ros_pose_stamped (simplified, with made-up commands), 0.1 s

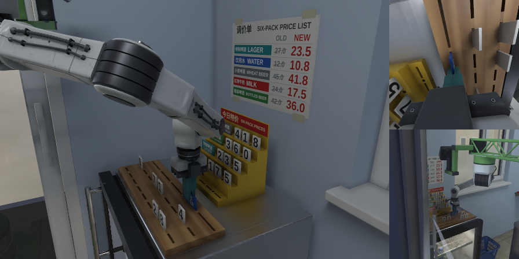R 766 -60 52, 0 0 -100, -100 -6 0, 4. Base. Camera 490 -752 492, 37 88 -30, 92 -40 -1
pose: {position: {x: 0.7656, y: -0.0603, z: 0.0521}, orientation: {x: 0.728, y: -0.686, z: -0.001, w: 0.000}}
gripper: {position: 0.0038}
base: {forward: 0.0000, left: 0.0000, turn_left: 0.000}

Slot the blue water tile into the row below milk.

pose: {position: {x: 0.7666, y: -0.0585, z: 0.0687}, orientation: {x: 0.728, y: -0.686, z: 0.000, w: 0.000}}
gripper: {position: 0.0000}
base: {forward: 0.0001, left: 0.0001, turn_left: 0.000}
